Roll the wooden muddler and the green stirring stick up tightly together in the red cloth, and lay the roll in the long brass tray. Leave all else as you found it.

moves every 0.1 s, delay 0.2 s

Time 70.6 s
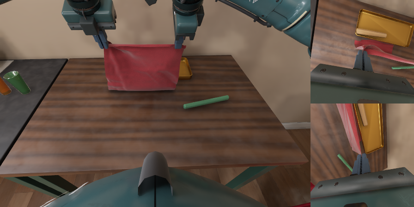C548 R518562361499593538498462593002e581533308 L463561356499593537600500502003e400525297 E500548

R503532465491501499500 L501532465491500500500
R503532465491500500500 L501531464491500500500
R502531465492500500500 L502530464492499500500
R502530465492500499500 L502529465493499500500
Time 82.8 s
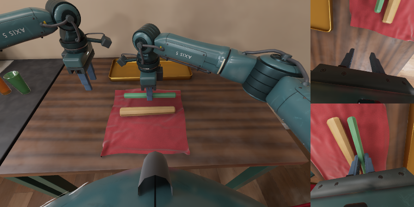C548 R493604347500600500499500600015e559554311 L443589349500600501501501400046e392538293 E500548

R500511500500500500513 L488498503
R500502500 L496499501
hold
hold
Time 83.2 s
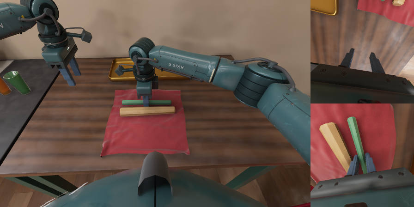C548 R491612347500600500499500600025e557557311 L431587352500600501501501400046e388537290 E500548

hold
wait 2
R500492500 L507502503
R501484501 L514505506
R506473505 L525510511e517501515
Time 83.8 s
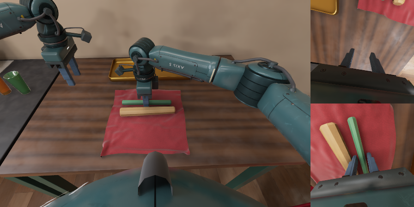C548 R491612347500600500499500600028e557557311 L431587352499600501501501400046e389537290 E500548

R513468510 L534513514e525502521
R523478519 L539514516e530504523
R532492526 L540515516e532506522
R537500529 L541516517e534506520
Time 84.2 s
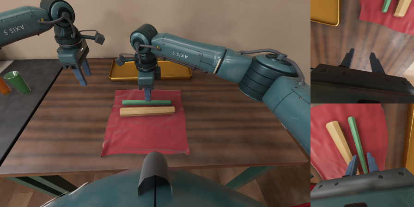C548 R494602349500600500499500600028e559552312 L441591357499600500501500400046e395538296 E500548

R536503528 L539516516
R533509526 L533519514
R526514521 L526522511501500500482
R515518512 L514522506
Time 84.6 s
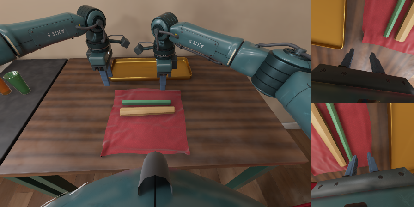C548 R510600362500600500499500600028e566550311 L460599364500600500501500400046e414542306 E500548

R505516504 L505517502
R501510501 L500509500500500500500
L500503500
hold
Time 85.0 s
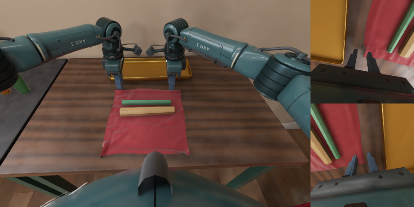C548 R516607366500600500499500600028e566553311 L466606366500600500501500400028e418545308 E500548

hold
R499503499 L500502496
R499507498 L500505492
R500510497 L499509490
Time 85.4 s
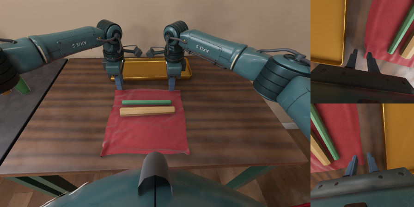C548 R516608366500600500499500600028e567553311 L466607366499600500501500400028e418546308 E500548

R500510498 L500511491
R500510499 L501511495
R500508500500500500496 L500509498500500500497
R500505499 L499506499500500500507
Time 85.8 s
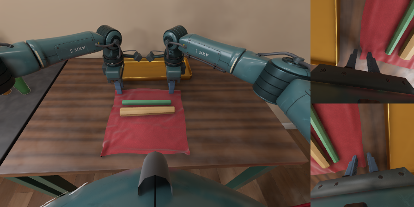C548 R516612365500600500499500600028e567555311 L466611362499600500501500400028e415548307 E500548

R501504497500500500493 L500503498500500500492
R501505496 L500503496
R501505497500500500492 L500503496500500500486
R501505496 L499503497
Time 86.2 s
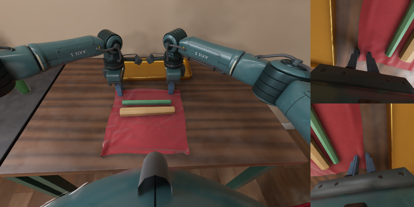C548 R516613365500600500499500600017e568556311 L466613362500600501501501400019e414548307 E500548

R501505498500500500495 L499503497499500500495
R501505497 L500503497499500501495
R501505498 L500503498
hold
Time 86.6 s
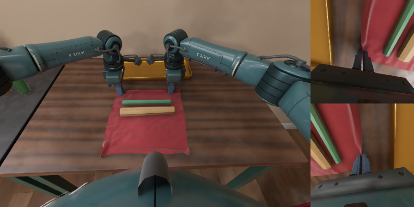C548 R516613364500600500499500600002e569556310 L466613360500600500501500400002e413548306 E500548

hold
hold
R501497494 L500496495
R501489489 L500488491
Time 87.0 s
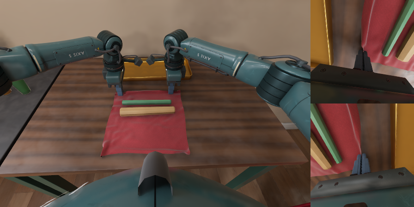C548 R516613363500600501499499600002e569556310 L466612360499600501501501400002e413548306 E500548

R501479484 L500479486
R500474478 L501474480
R500478470 L501477473
R500484465 L501483468
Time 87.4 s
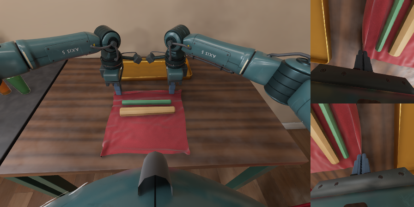C548 R516605356500600501499499600002e575553309 L466605353499600500501501400002e409544304 E500548

R500492463 L500492465
R500499463 L501498465
R500505466 L501504468
R501508471 L500508472
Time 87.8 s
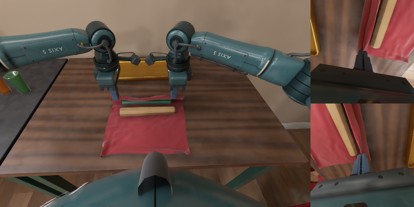C548 R516601343500600501499499600002e581553308 L466600341499600501501501400002e403542301 E500548

R501509476 L500509477
R500508480499500500516 L501507482500500499516
R500505487 L500505488
R500503493 L500504493
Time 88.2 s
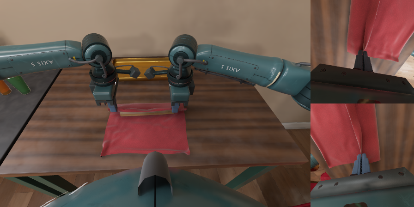C548 R516604331500600501499499600004e587555305 L466603329499600501501501400002e398543298 E500548

hold
hold
hold
hold
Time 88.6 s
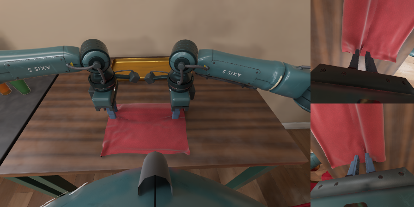C548 R516605328500600500499500600018e588556305 L466604326500600501501501400018e396544297 E500548

hold
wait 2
R500495495 L500495496e500494500
R500489489 L500489490
R500488478 L500488479
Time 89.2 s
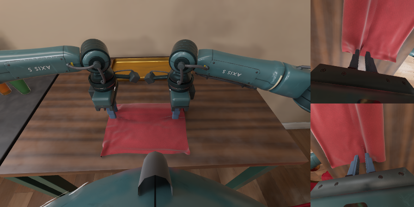C548 R516605328500600500499500600018e588556305 L466604326500600501501501400018e396544297 E500548

R500491468 L500491470
R501496460 L501496461
R501501456 L501501457
R500508459 L501508461
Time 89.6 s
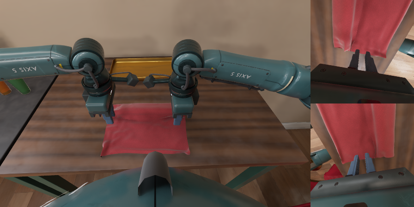C548 R516600317500600501499499600018e589555304 L466600316500600501501501400018e394541295 E500548

R500514466499500499510 L501515468499500501510
R500517477 L501517479
R500515487 L500515489
R500509495 L500509495
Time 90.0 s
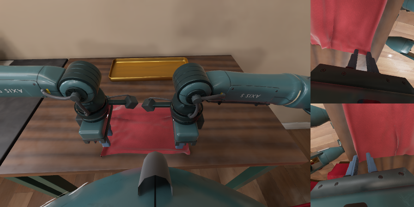C548 R516604301500600500499500600028e591558303 L466604300499600501501501400028e391543293 E500548

R500503499
L500500500
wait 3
R500506500 L500505495
R500512500 L500511491e501504500
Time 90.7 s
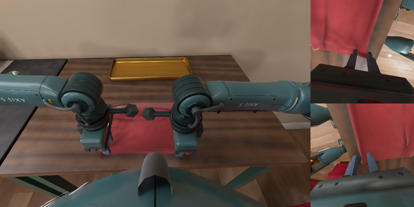C548 R516608298500600500499500600028e591561302 L466607298499600500501500400028e391546292 E500548

R501514500 L500514492e500504500
R501513500500500500497 L500514497500500500496
R500508501500500500507 L500509501
R500505502500500500490 L500503503500500500493
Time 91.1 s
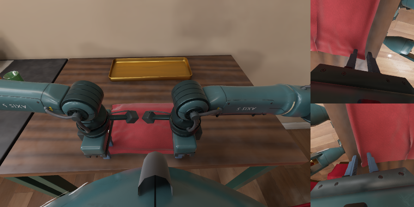C548 R517612299501600500499500600028e591563301 L466611296499600500501500400028e391547292 E500548

R499505503499500500492 L500503504
R500505503499500500486 L499503503499500500492
R500505502 L499503504
R500505503499500500492 L499503502499500500495
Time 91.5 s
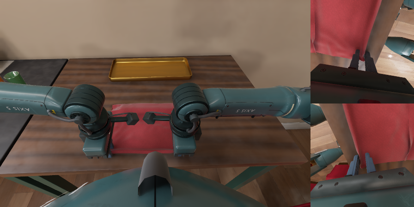C548 R517613300500600502500498600017e591563301 L466613297499600501501501400017e392548293 E500548

R500505501498499500495 L499503503
R500505502 L500503502
R500505502
hold
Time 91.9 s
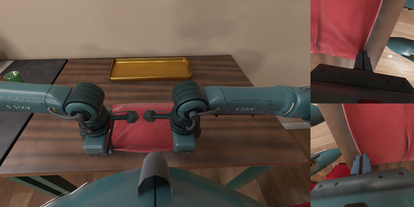C548 R516612301500600501499499600005e592563301 L466612298500600501501501400002e391548293 E500548

hold
R500498503500501500490 L499496503
R500490506 L500488506
R500481512 L500479513
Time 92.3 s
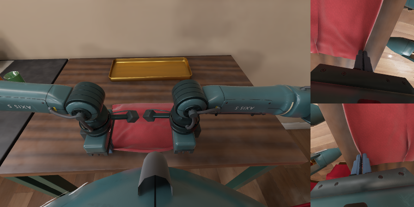C548 R516612301500600500499500600005e591563302 L466612298500600501501501400002e392548293 E500548

R500475519 L500474520
R499473529 L500474530
R499474537 L499474538
R500479543 L499478543
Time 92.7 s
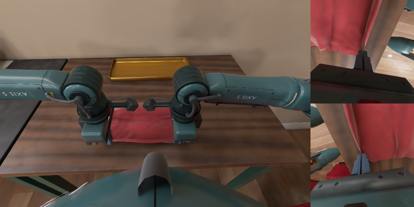C548 R517605306500600500499500600002e591559303 L466605303499600500501500400002e392544293 E500548

R500484546 L499484546
R499491547 L499491547e514492510
R499495548 L499496548
R500500547 L499501547
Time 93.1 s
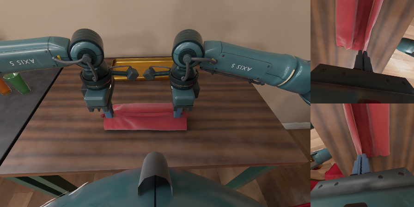C548 R516596324500600499499501600002e588553305 L466595321499600500501500400002e395540296 E500548

R500504545 L499505545
R499510542 L499510542
R499514539 L499514539
R500517534 L499517534
